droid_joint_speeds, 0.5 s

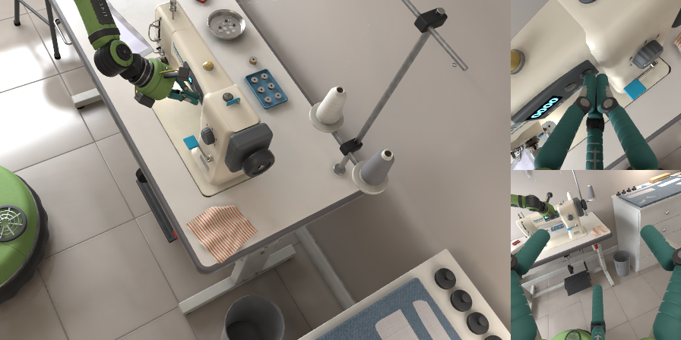R joints 16 24 1 127 -87 69 -53, 436 -66 1165, 30 95 -7, 91 -26 33, 102. L joints 75 104 -101 105 28 -57 -75, 346 698 980, 31 71 -63, 94 -33 9, 2. Torso joints 784. Camera 989 286 2021, -34 37 -86, 51 85 17

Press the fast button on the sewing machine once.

[0.00, 0.00, -0.01, 0.00, -0.01, 0.00, 0.01, 0.00, 0.00, 0.00, 0.00, -0.04, 0.01, 0.04, -0.02, 1.00, 0.000]
